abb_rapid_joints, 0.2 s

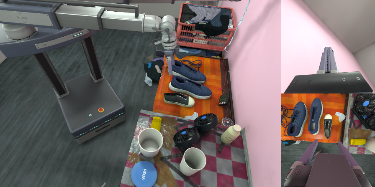R joints -49 177 155 -1 -78 5, 570 416 289, 15 15 -98, 69 -72 0, 70. L joints 58 217 216 156 -88 66, 577 837 737, 37 -18 91, -15 -98 -14, 1. Torso joints 613. Camera 1034 -57 912, -52 31 -80, 53 85 -1
T_ROB_R: MoveAbsJ [-48.6,176.8,155.1,-1.0,-77.8,4.9], vmax, fine, tool0;
T_ROB_R: g_MoveTo 70.0;
T_ROB_L: MoveAbsJ [58.3,216.9,216.2,155.5,-87.7,65.6], vmax, fine, tool0;
T_ROB_L: g_MoveTo 0.6;
Set_torso [612.7];

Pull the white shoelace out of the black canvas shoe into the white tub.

T_ROB_L: g_MoveTo 0.4;
Set_torso [616.8];
